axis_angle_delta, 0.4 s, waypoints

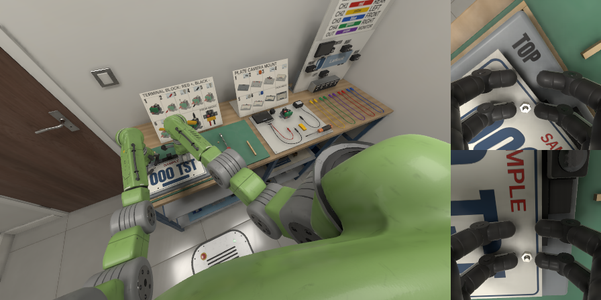R 585 9 55, 0 8 -100, 100 -2 0, 17, tips 18 -16 130, 18 16 131, -18 16 130, -18 -16 130. L 596 184 55, 6 6 -100, 80 -60 0, 17, tips 18 17 130, 18 -16 131, -18 -17 130, -18 17 131. Base. Camera 101 -27 759, 52 -22 -82, -39 -92 0

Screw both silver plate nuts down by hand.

right position: -1.5 -0.8 0.0; rotation: 0.01 0.00 1.00 53.7; gripper: 1.7; thumb: 0.0 0.0 0.0; index: 0.0 0.0 0.0; middle: 0.0 0.0 0.0; ring: 0.0 0.0 0.0
left position: 0.0 0.0 0.0; thumb: 0.0 -0.1 0.1; index: 0.0 0.0 0.0; middle: 0.0 -0.1 0.1; ring: 0.0 0.0 0.0
